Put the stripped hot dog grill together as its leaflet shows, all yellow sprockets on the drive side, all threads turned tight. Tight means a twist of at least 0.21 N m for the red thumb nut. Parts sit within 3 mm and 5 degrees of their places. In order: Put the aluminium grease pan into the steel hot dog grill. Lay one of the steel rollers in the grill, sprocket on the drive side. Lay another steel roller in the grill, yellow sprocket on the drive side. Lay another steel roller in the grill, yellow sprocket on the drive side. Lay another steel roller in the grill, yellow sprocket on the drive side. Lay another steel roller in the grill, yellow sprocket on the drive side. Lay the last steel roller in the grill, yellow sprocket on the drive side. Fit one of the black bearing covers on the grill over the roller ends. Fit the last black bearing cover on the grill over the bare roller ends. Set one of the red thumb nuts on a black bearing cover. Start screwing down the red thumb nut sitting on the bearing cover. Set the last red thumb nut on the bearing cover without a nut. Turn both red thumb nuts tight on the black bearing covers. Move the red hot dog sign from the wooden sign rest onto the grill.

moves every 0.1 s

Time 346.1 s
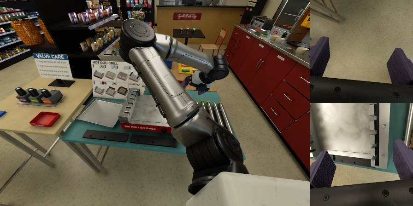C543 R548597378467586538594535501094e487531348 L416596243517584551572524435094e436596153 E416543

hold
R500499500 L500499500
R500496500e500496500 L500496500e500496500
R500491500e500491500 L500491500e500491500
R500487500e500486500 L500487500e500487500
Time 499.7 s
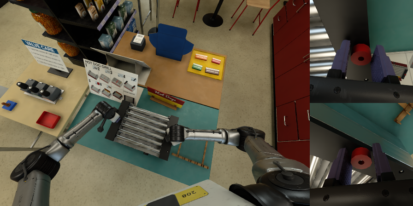C569 R529696266500600500548500413036e610642259 L437696296500600500413500550036e395625230 E483569

R500500500500446500500 L500500500500446500500
R500500500500445500500 L500500500500445500500
R500500500500445500500 L500501500500445500500
R500499501499446500500 L500500500500445500500
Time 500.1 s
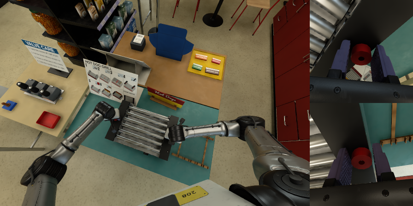C569 R529696266500600500597500474036e609636271 L437696296500600500404500473036e399631226 E483569

R500499500499446500500 L500500500500445500500e509512493
R500500500500445500500 L500500500500445500500
R500500500500445500500 L500500500500445500500
R500500500500445500500 L501500499500445500500
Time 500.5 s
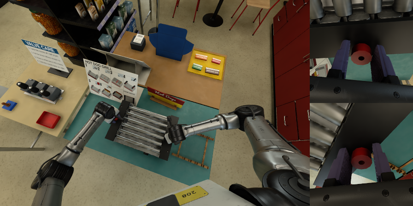C569 R529696266500600500586500552036e607629281 L437696296500600500454500411036e403636223 E483569

R500500500500445500500 L501500500500446500500
R500500500500446500500 L500500500500446500500e516513493
R499500500499446500500 L500501500500445500500
R499500500499449500464 L499500500500448501464
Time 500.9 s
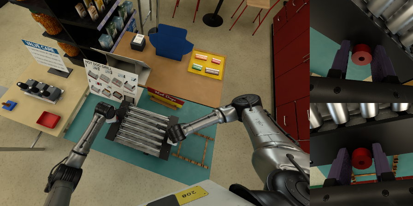C569 R529696266500600500523500597036e602623290 L437696296500600500531500405036e410643219 E483569

R500500501500465500500 L500500500500465501500
R501499500500484500500 L500500500500484500500
R500500499500495500500
L500500500500499500500
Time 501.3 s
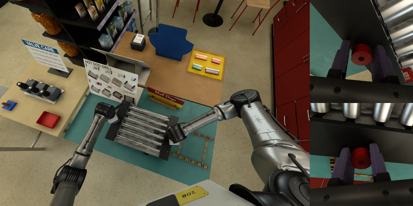C569 R529696266500600500499500600028e600619294 L437696296500600500552500415034e414646218 E483569

hold
hold
hold
hold
R499500500500523500500 L500500501500523500500e489493504
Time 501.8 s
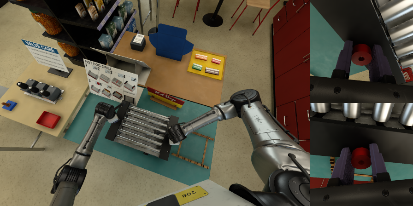C569 R529696266500600500502500600028e599619294 L437696296500600500550500413029e414646218 E483569

R499500500500545500500 L500500501500545500500
R499500500500554500500 L500500500500554500500
R499500500500555500500 L500500500500555500500
R499500500500556500500 L500500500500556500500e482483510
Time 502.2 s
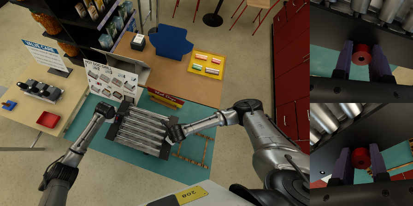C569 R529696266500600500572500569028e604626286 L437696296500600500474500404029e407640221 E483569

R499500500500556500500 L500500500500555500500
R499500500500555500500 L500500500500555500500
R499500500500556501500 L500500500500555500500
R499500500500556501500 L500500500500555500500
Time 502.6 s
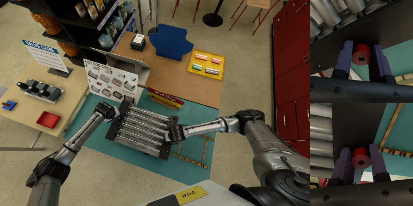C569 R529696266500600500600500506028e608632277 L437696296500600500417500444029e401634224 E483569

R500500500500556500500 L500500500500555500500
R500500500500555500500 L500500500500555500500e489484510
R500500500500556500500 L500500500500555500500
R500500500500555500500 L500500500500554500500
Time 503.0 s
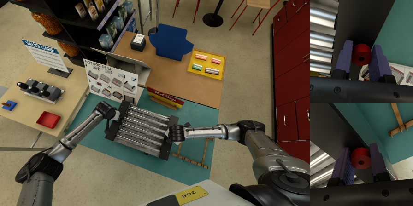C569 R529696266500600500566500425028e610638266 L437696296500600500405500530029e397627229 E483569

R500500500500555500500 L500500500500554500500
R500500500500555500500 L500500500500555500500
R500500500500555500500e497516466 L500500500500555500500
R500500500500554500500 L500500500500555500500
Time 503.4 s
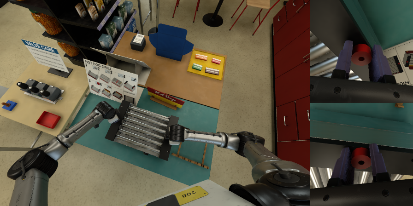C569 R529696266500600500491500400028e610645254 L437696296500600500456500590029e394622232 E483569

R500500500500554500500 L500500500500555500500
R500500500500555500500 L499500500500555500500
R500500500500555500500 L499500500500555500500e496486511
R499500500500555500500 L499500500500555500500
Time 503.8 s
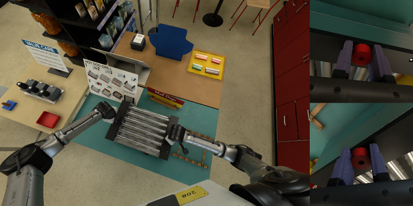C569 R529696266500600500422500437028e606651238 L437696296500600500534500594029e392617236 E483569

R499500500500554500500 L499500500500554500500
R499500500500554500500 L500500500500554500500
R499500500500555500500 L500500501500555500500
R499500500500555500500 L500500501500555500500
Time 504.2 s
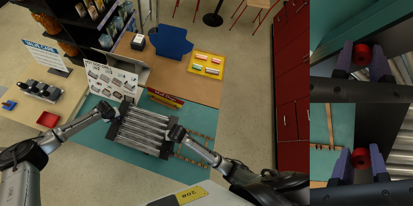C569 R529696266500600500401500512028e597656221 L437696296500600500591500541029e392612239 E483569

R499500500500551500510 L500500501500552500510
R500500500500535500508 L500500501500535500507
R500500500500516500500 L500500501500516500500
L500500501500505500500
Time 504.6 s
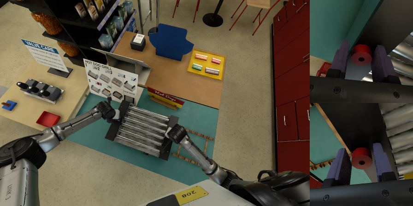C569 R529696266500600500415500553038e587657209 L437696296500600500600500499039e391610241 E483569

hold
R499499500500500500500
hold
hold
hold
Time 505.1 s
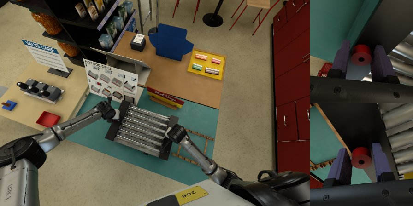C569 R529696266500600500415500553036e587657209 L437696296500600500600500499036e391610241 E483569

R499500500500477500500 L500500499500478500500e500501499
R499500500500455500500 L500500499500455500500
R502500501500446500500 L500500501500445500500
R501500500500445500500 L500500501500445500500
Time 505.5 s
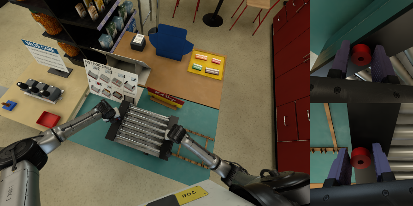C569 R529696266500600500400500505036e596656220 L437696296500600500588500548036e392612240 E483569

R500500500500444500500 L500500500500445500500
R500500500500445500500 L500500499500445500500
R500500500499445500500 L500500500500445500500
R500500500499445500500 L500500500500445500500
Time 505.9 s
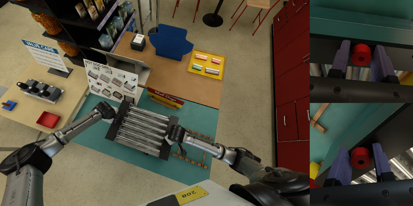C569 R529696266500600501421501438036e605651237 L437696296500600500535500594036e392617235 E483569

R500500501500446500500 L500500500500445500500e503510494
R500500500500446500500 L501500500500445500500
R500500500499445500500 L500500500500446500500
R500500500499445500500 L500500500500446500500
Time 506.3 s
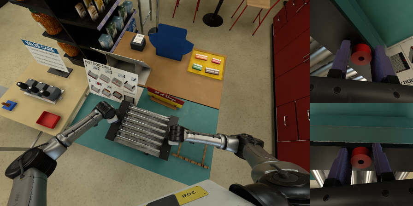C569 R529696266500600500501500400036e609645253 L437696296500600500448500586036e394622232 E483569

R500500500500446500500 L500501500499445500500
R500500500500446500500 L500501500500445500500
R500500500499446500500 L500500500500445500500e506511492
R500500500499445500500 L500500500500445500500
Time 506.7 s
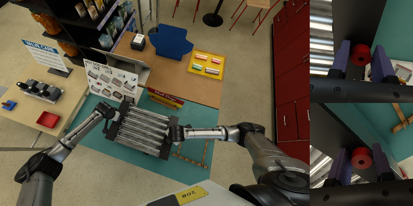C569 R529696266500600500565500424036e610639266 L437696296500600500405500532036e397627228 E483569

R500500501500445500500 L500500500500445500500
R500500500500446500500 L500500499500446500500
R500500499500446500500 L500500500500446500500
R500499500500445500500 L500500501500445500500e511513493
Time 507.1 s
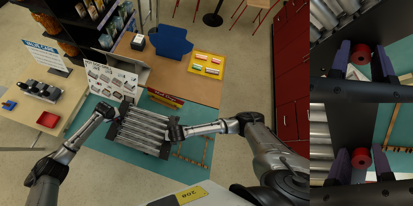C569 R529697266500600500600500504036e608633276 L437696296500600500416500445036e401634224 E483569

R500499501499445500500 L501500500500445500500
R500500501499445500500 L500500500500445501500
R500500500500446500500 L500500499500445500500
R500500499500446500500 L500500500500446500500e515513492
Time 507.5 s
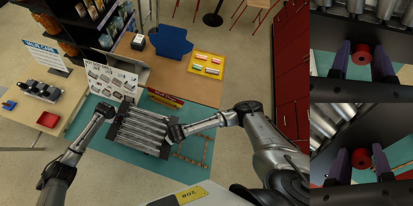C569 R529696266500600500566500575036e604626286 L437696296500600500482500402036e407640221 E483569

R499500499500445500500 L500500500500446500500
R500500501500448500464 L499500501500449501464
R501500501500466500500 L501501500500465500500
R501499500499484500500 L501501500500484500500
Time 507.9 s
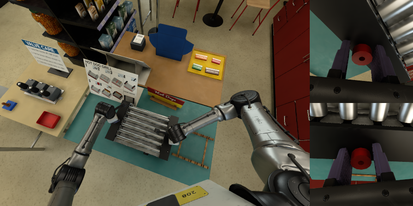C569 R529697266500600501504499600032e600620294 L437696296500600500548500413036e414645218 E483569

R499500499 L499500499500495500500
hold
R499500500500500500500
hold
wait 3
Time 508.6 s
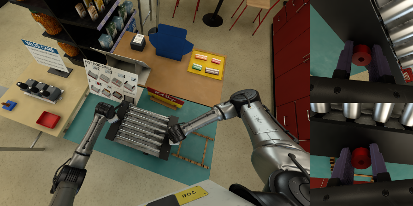C569 R529697266500600500499500600028e599619294 L437696296500600500552500415027e414645218 E483569

R499500500500523500500 L499500500500522500500e489493504
R499500500500545500500 L499500500500545500500
R499500500500554500500 L499500500500554500500
R499500500500555500500 L499500500500555500500
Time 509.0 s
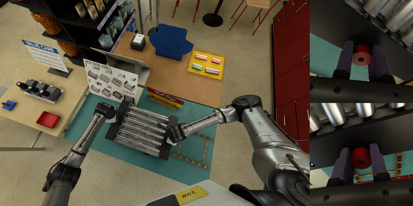C569 R529696266500600500548500587028e603624289 L437696296500600500504500400027e408641220 E483569

R499500500500555500500 L499500500500555500500e482483510
R499500500500555500500 L499500500500555500500
R499500500500555500500 L499500501500555500500
R499500500500555500500 L499500501501556500500
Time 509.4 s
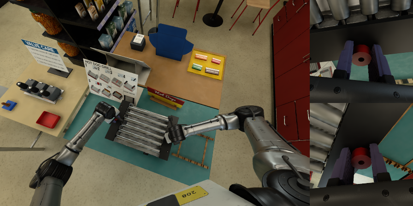C569 R529697266500600500597500526028e607631280 L437696296500600500431500428027e402635224 E483569

R499500500500555500500 L499500501501556500500
R499500500500555500500 L499500501500555500500
R499500500500555500500 L500500501500555500500
R499500500500555500500 L500500501500556500500e490484510
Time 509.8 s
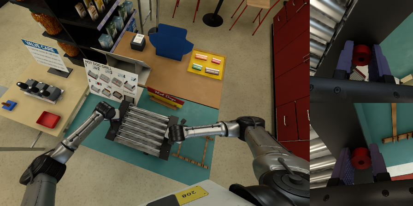C569 R529697266500600500586500448028e609637269 L437696296500600500400500500027e398629227 E483569

R499500500500555500500 L500500501500556500500
R499500500500555500500 L500500501500555499500
R499500500500555500500 L500500501500555499500
R499500500500555500500 L500500501500555499500
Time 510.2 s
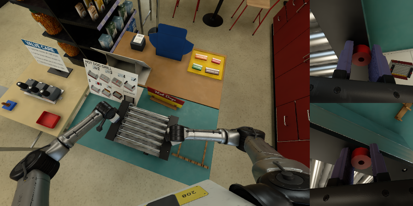C569 R529697266500600500522500402028e610643258 L437696296500600500431500572027e395623231 E483569

R499500500500555500500 L500500501500555499500
R499500500500555500500 L501500500500555499500e495486510
R499500500500555500500 L501500500500554499500
R499500500500555500500 L501500500500555499500
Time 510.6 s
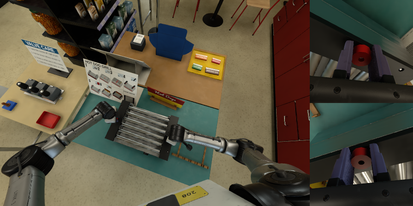C569 R529697266500600500445500417028e607649243 L437696296500600500504500600027e393618235 E483569

R499500500500555500500 L501500500500555500500
R499500500500555500500 L501500500500555500500
R499500500500555500500 L501500500499555500500
R499500500500555500500 L500500500499555500500
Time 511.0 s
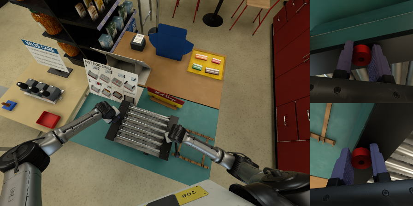C569 R529697266500600500402500482028e600654226 L437696296500600500575500566027e392614239 E483569

R499500500500555500500 L500500499500555500500e499487510
R499500500500551500510 L500500499500551500510
R500500500500535500508 L500500499500534500509
R500500500500517500500 L500500499499516500500
